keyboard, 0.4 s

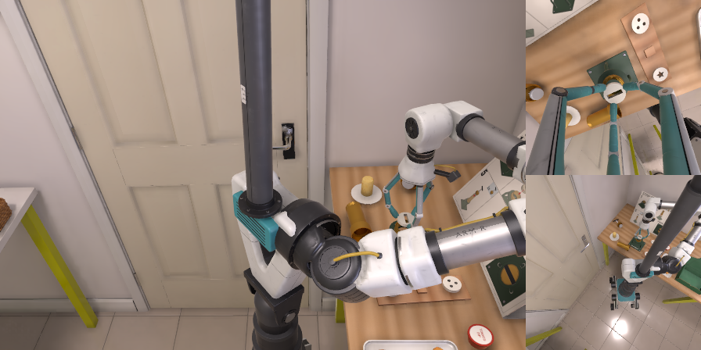R 312 849 794, 0 100 0, -85 0 -52, 38, tips 0 -23 199, 23 14 199, -23 14 199. Base. Camera 985, -5 65 76, 100 7 0

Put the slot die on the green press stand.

> d2 f17 w1 x15
